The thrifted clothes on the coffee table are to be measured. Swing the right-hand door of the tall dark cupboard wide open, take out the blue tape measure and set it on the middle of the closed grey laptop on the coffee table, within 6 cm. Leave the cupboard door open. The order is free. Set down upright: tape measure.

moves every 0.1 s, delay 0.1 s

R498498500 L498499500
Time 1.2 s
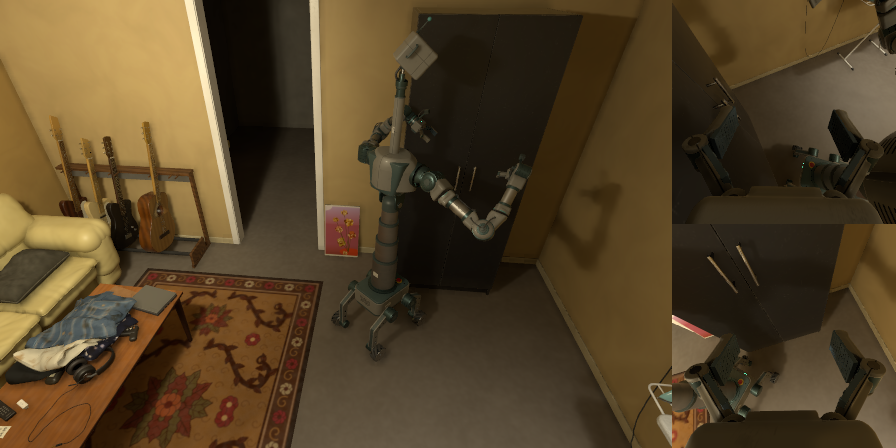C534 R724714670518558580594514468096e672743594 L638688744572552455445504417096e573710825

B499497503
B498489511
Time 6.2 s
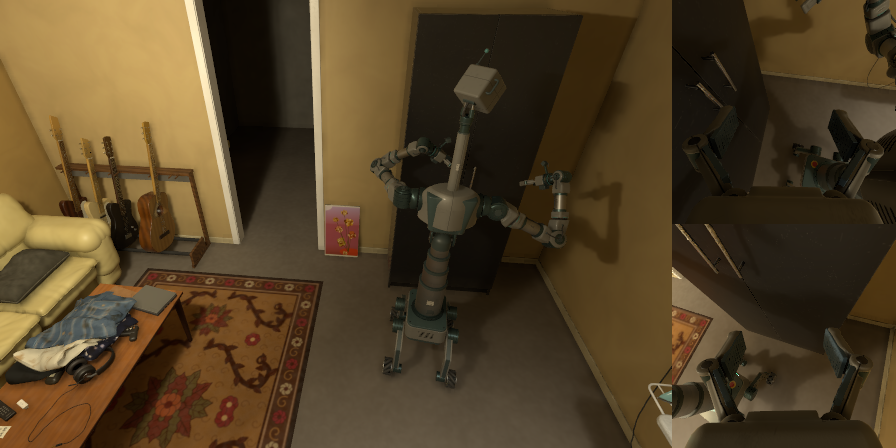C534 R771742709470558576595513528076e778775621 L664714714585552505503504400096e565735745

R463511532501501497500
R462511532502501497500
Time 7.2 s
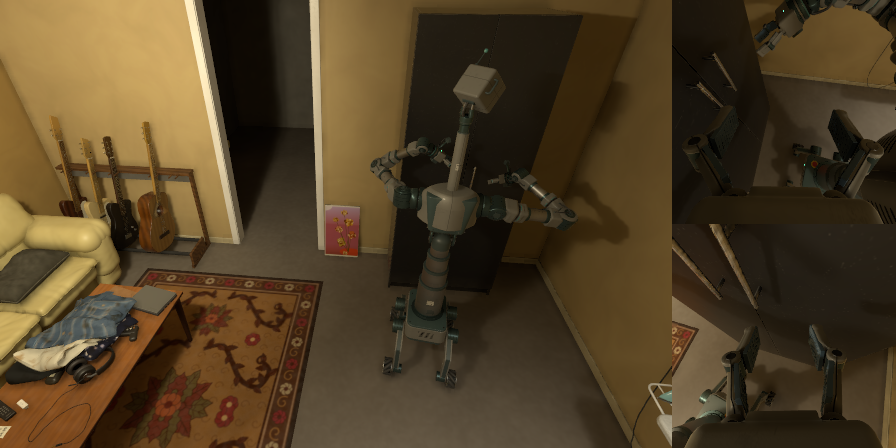C534 R739754737479559578597504523055e787749627 L664714714585552505503504400096e565735745

R482504511500500499500
R481504511500501499500
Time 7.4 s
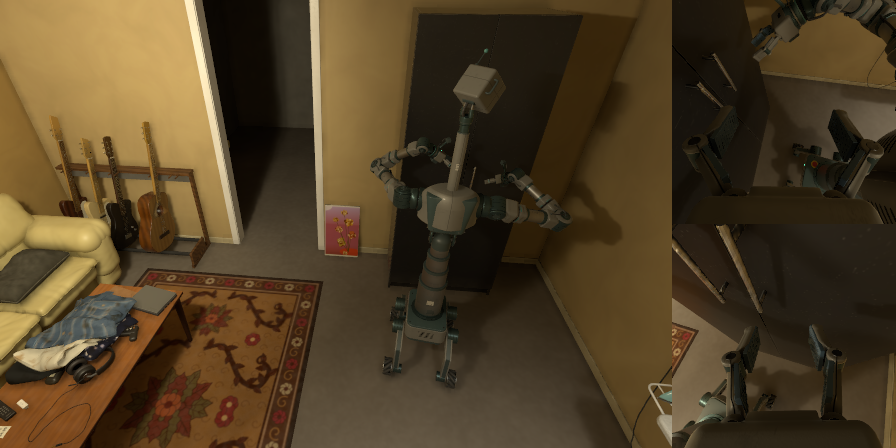C534 R735756739479559578597504523055e786756634 L664714714585552505503504400096e565735745

R472507511501501498500
R464510511501501498500
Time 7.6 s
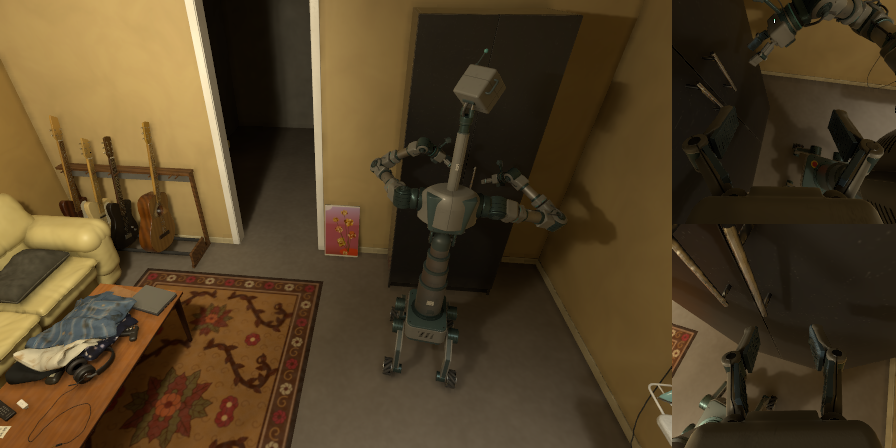C534 R731757742481559578598503522055e785761641 L664714714585552505503504400096e566735745

R468508509501501498500
R478505505
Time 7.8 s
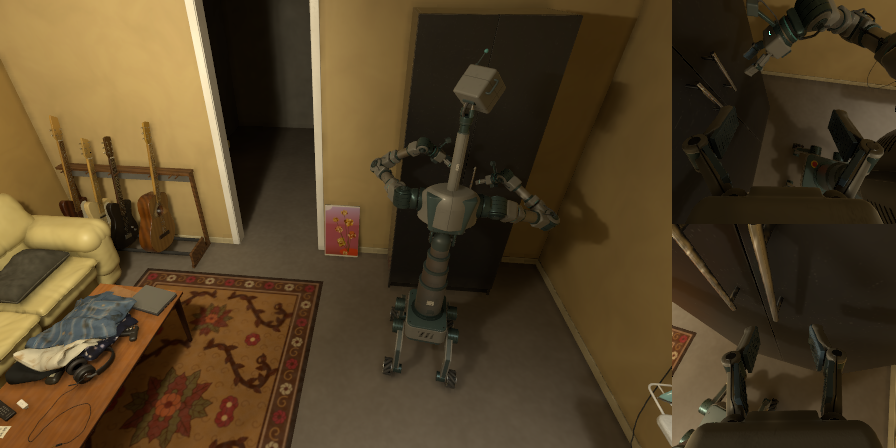C534 R724760744482559579598501521055e782767650 L664714714585552505503504400096e566735745

R489501501
hold
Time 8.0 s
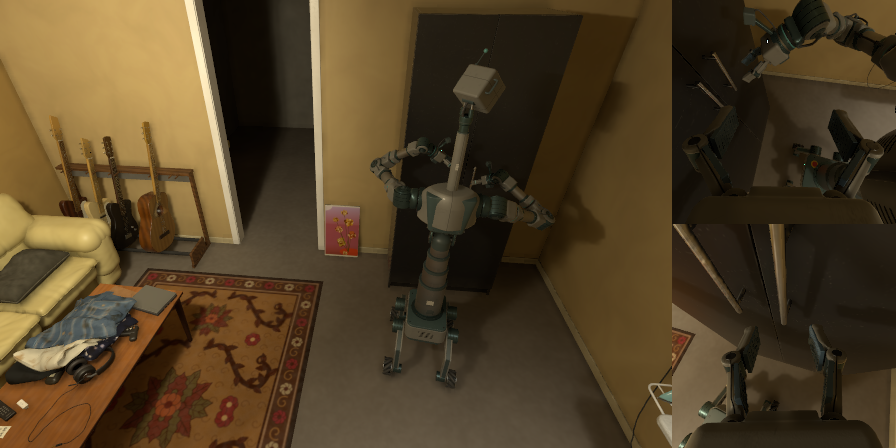C534 R720761745483559579598500521055e779770655 L664714714585552505503504400096e566735745

R499499499
hold
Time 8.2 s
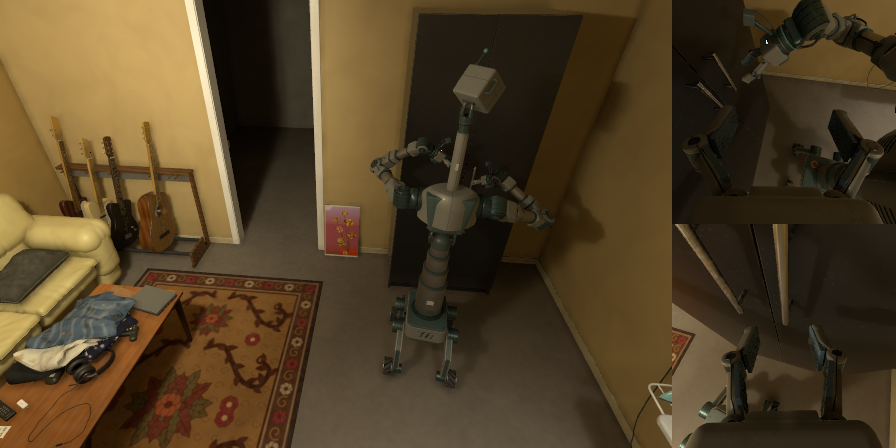C534 R720761745483559579598500521055e779770656 L664714714585552505503504400096e566735745

R498500502
R497503513
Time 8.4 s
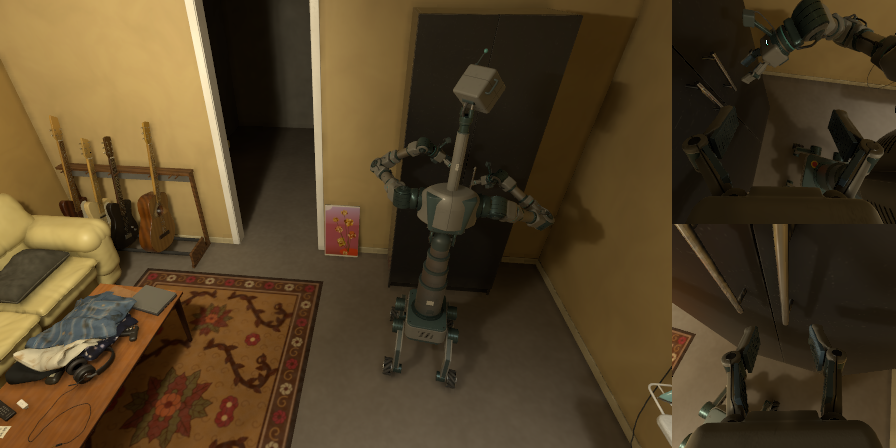C534 R720761745483559579598500521055e779770656 L664714714585552505503504400096e566735745

R494507524500501499500
R493510530
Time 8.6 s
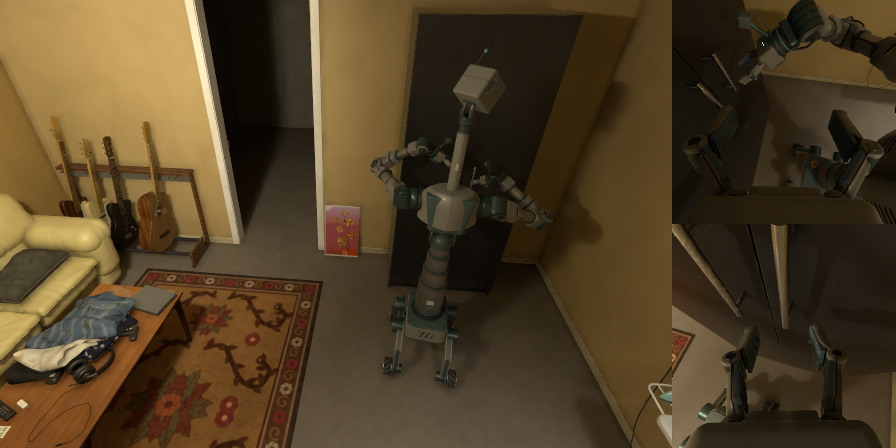C534 R719762749483559579598500521055e778771658 L664714713585552505503504400096e566735745

R493509530500501500460
R494507524500500500460
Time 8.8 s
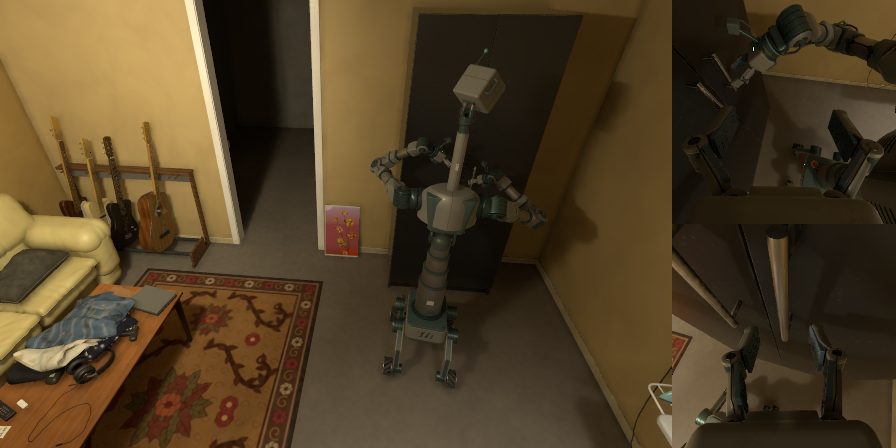C534 R718765756484559579598500520055e775774664 L664714714585552505503504400096e566735745

R495504516501500500460
R497501507501500500460
